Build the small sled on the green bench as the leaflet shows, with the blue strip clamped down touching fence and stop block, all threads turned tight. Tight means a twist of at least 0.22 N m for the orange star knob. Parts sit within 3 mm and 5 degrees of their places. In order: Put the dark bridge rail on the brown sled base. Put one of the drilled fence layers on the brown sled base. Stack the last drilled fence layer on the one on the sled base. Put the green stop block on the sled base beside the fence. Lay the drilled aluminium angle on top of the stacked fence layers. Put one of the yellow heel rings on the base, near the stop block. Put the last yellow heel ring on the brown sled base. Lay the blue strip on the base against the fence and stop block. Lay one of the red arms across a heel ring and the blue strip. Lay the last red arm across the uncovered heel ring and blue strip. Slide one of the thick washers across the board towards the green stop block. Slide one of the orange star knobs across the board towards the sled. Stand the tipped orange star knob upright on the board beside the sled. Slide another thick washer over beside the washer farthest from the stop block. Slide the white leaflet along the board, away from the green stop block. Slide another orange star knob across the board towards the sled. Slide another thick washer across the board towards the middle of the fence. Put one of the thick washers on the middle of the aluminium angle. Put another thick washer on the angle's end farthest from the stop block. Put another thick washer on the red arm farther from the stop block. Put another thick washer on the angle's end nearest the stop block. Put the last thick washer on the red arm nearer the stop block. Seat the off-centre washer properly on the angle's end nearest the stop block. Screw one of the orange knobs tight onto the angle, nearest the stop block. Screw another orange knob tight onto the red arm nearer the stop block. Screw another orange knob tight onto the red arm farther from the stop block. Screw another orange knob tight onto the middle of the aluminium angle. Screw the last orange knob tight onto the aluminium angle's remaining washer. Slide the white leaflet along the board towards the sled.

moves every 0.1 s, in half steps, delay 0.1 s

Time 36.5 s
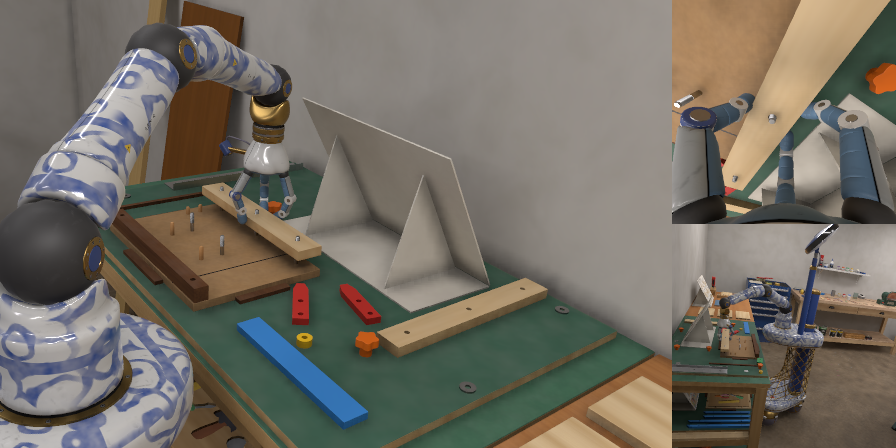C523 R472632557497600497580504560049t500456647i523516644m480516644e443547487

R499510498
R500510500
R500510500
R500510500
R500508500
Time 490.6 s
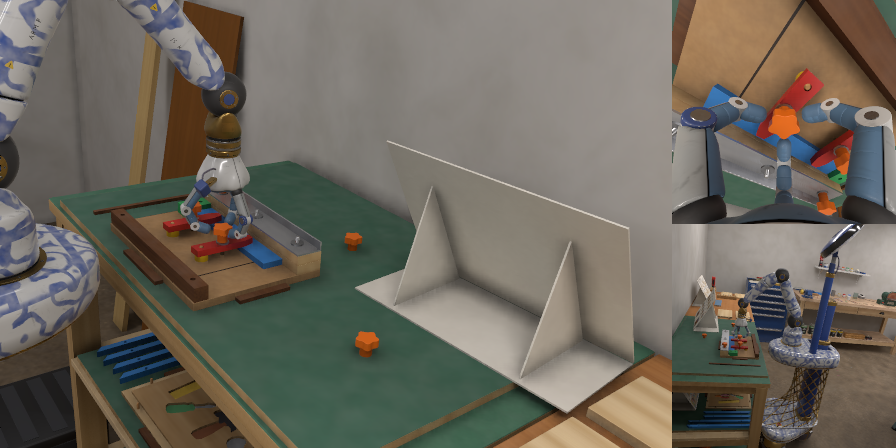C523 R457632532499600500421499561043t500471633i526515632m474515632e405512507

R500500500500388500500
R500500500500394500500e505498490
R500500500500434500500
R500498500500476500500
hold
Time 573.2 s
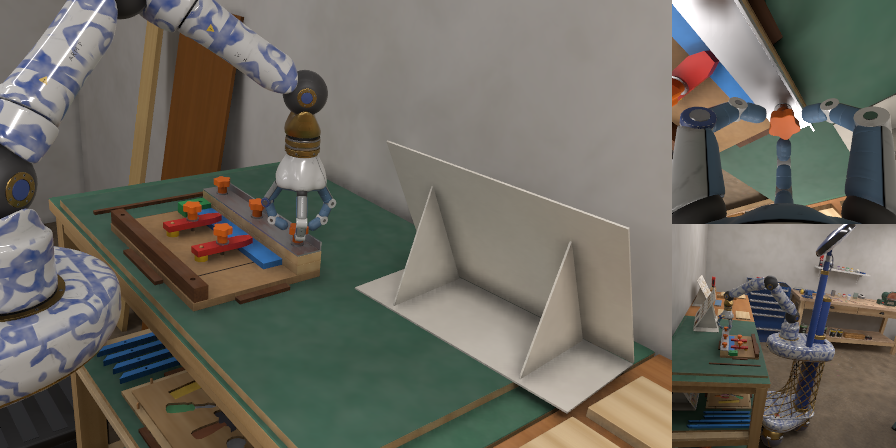C523 R491628528500600500595500470043t500470632i526515633m474515633e421527513

R500500500500386500500
R500500500500388500500
R502498499500388500500
R500498500498388501500
R500500500498388501500e511494479
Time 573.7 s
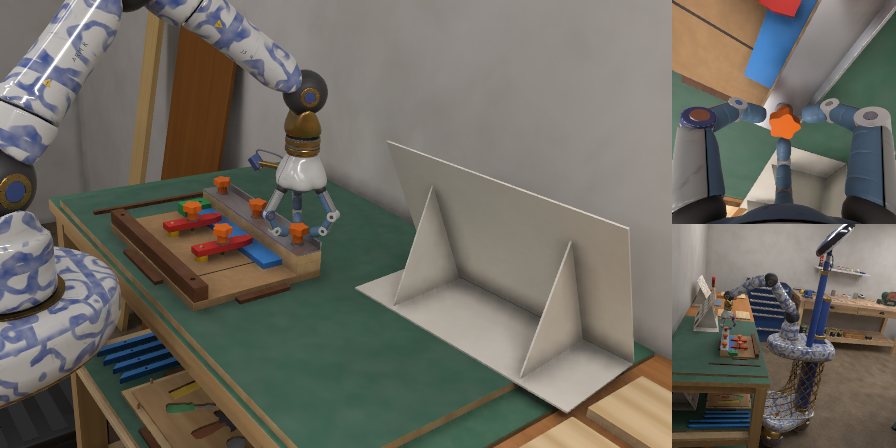C523 R491627528500600500573500568043t500470632i526515633m474515633e425523505

R500500500500388500500
R500500500500386500500
R500500500500386500500
R500500500498388501500
R500498500500388500500
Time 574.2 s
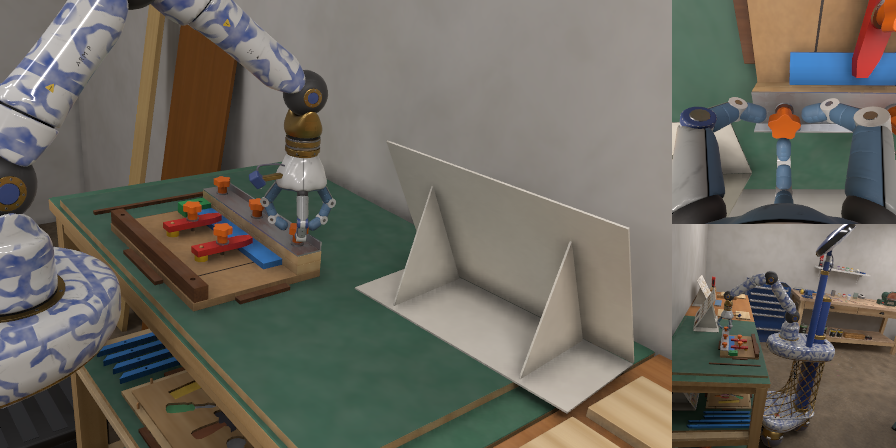C523 R491628528500600500477500597043t500470632i526515633m474515633e429521498

R500498500500386500500e510496481
R500500500499388498500
R499500503499388498500
R500500500498388501500
R499500498498388501500
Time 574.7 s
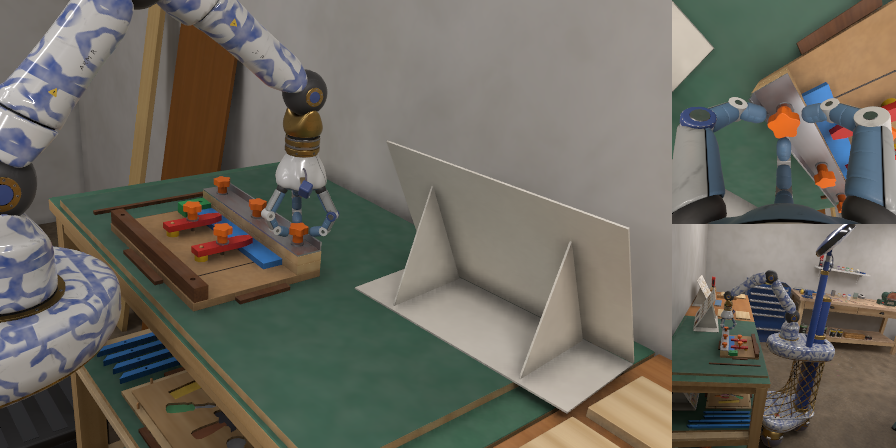C523 R491627528500600500404500529043t500470632i526515633m474515633e432520492

R500500500500394500500
R500500500500434500500
R500500500500476500500
hold
hold
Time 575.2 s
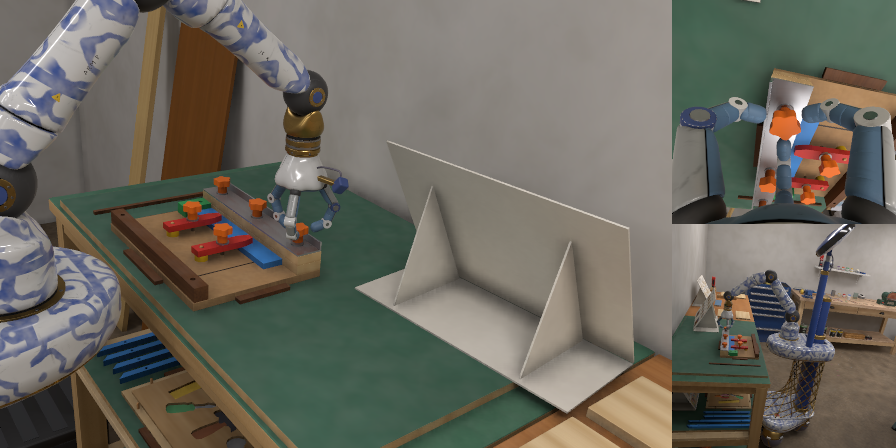C523 R491627528500600500405500468043t500470632i526515633m474515633e436520488

R499498498500506500500t500504500i497498500m503499500
R500500500500510500500t500506500i492495500m508496500
R500500500500510500500t500506500i491495500m510495500
R500500500500510500500t500504500i495497499m505497499
R500498500500510500500t500503500i499500499m500500499
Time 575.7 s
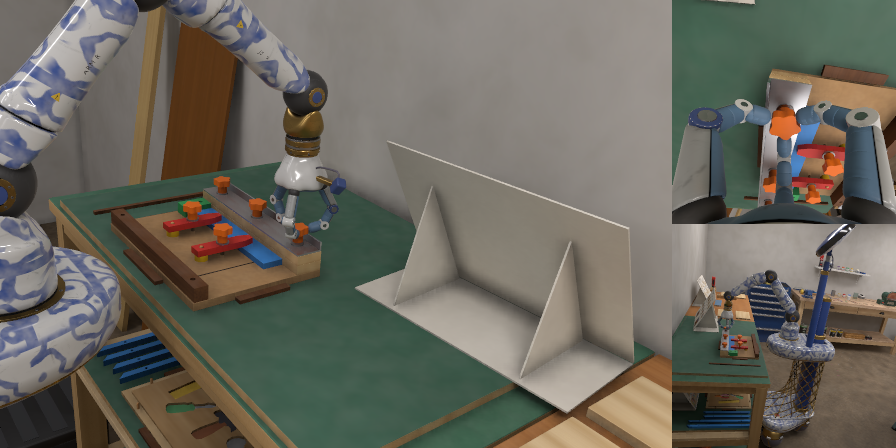C523 R491627528500600500403500474031t500476632i520511634m480512634e435520488

R502500499500516500500t500498500i498499499m502498499
R502500499500536500500t500501498i492496496m508495496
R500500500500560500500t500505496i487493493m513492493
R500500500502586499500t500508495i485492490m515491490e485500523
R500498500502604499500i486494491m514492491
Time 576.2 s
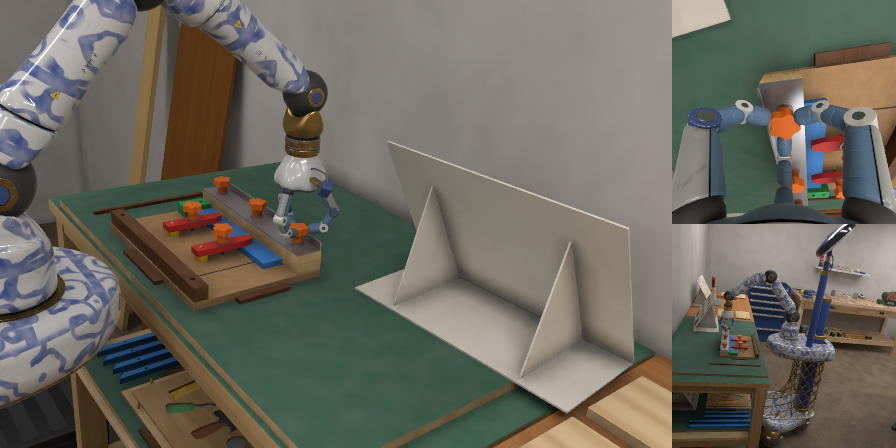C523 R491627528500600500400500501029t500476632i519509633m481511633e435520490

R502498499500612500500
R502498499501614502500
R500498500501616502500
R500498500502614499500
R499498498500614500500
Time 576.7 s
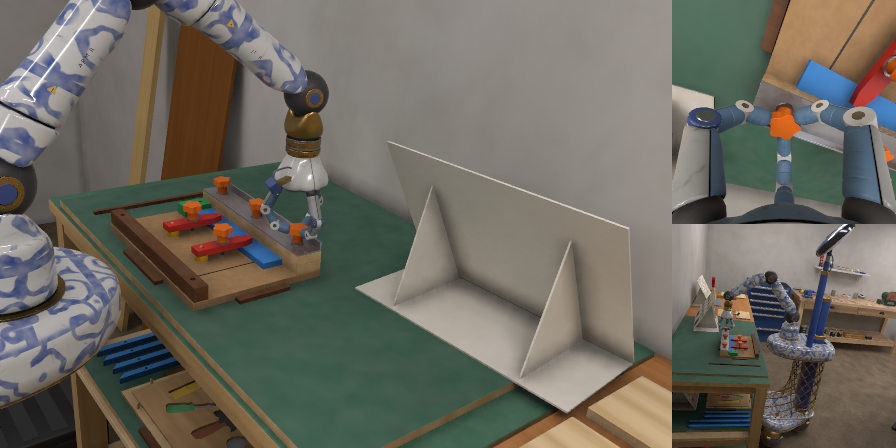C523 R491628528499600500458500591028t500477631i519509633m482511633e431521496

R499498498500614500500e483506530
R500498500500614500500
R500498500502614499500
R499498498502614499500
R499498498500614500500
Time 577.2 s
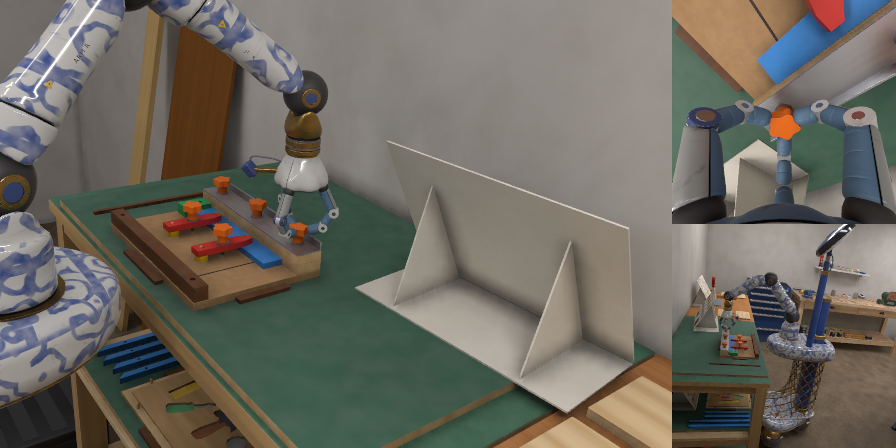C523 R491628528500600500559500581028t500477631i519509633m482511633e427522503

R500498500500612500500e483512530
R500498500502612499500
R500498500502614499500
R500498500500614500500e482516532
R500498500500614500500
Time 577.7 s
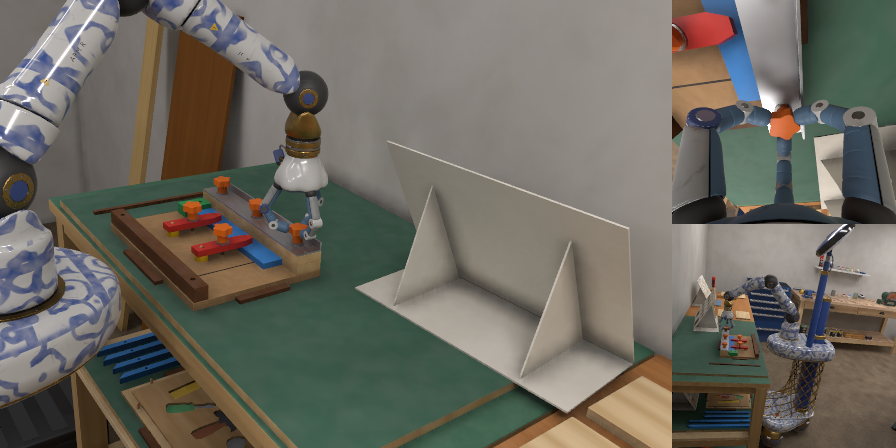C523 R491628528500600500599500489028t500477631i519509633m481511633e423525510

R500498500502614499500
R500498500502614499500
R500498500500614500500e483524534
R500498500500614500500
R500498500500614500500t500507497i485495491m513492491
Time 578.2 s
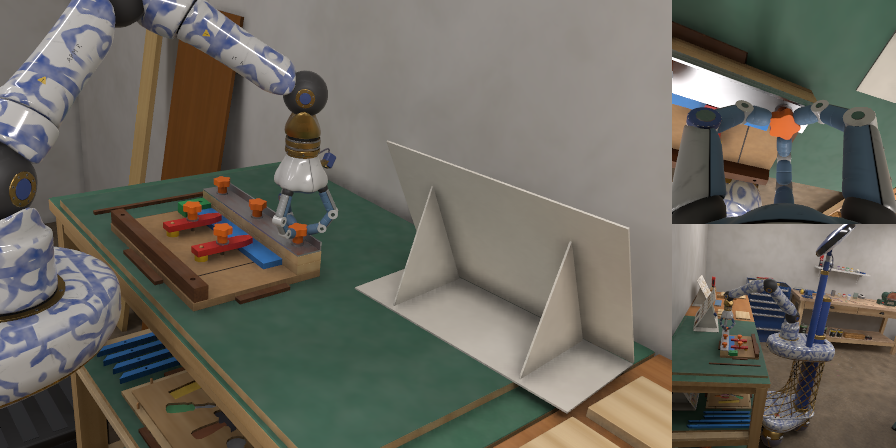C523 R491628528500600500539501408028t500477631i519509633m481511633e419531518

R502498499500614500500
R502498499500614500500
R502498499500612500500e486532531
R502498499500606500500
R502498499500566500500
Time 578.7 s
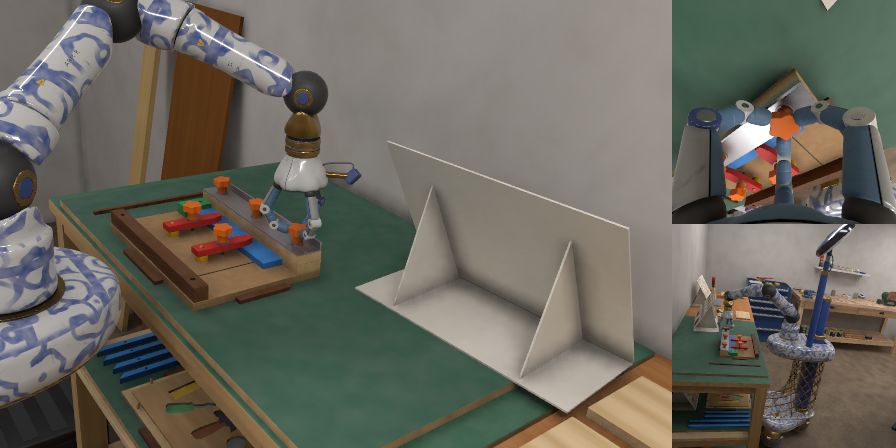C523 R491628528500600501440500420028t500477632i518509633m481511633e415538526

R501498497500524500500
hold
hold
R501498497498494501500t500503498i493497496m508496496
R501498497498490501500t500500499i499500500m501500500
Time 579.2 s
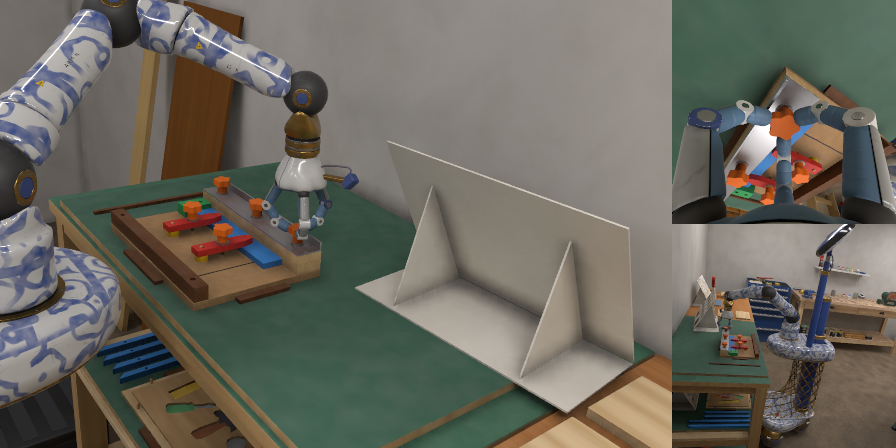C523 R491628528500600501425500434028t500477632i518509633m481511633e414540528

R501498497500488500500t500499500i501500500m500501500
R499498498500486500500t500498500i501501500m499501500
R499498498500484500500t500498500i502501499m499501499
R500500500500480500500t500497500i503501499m499501499
R500500500500460500500t500495500i506504499m495504499
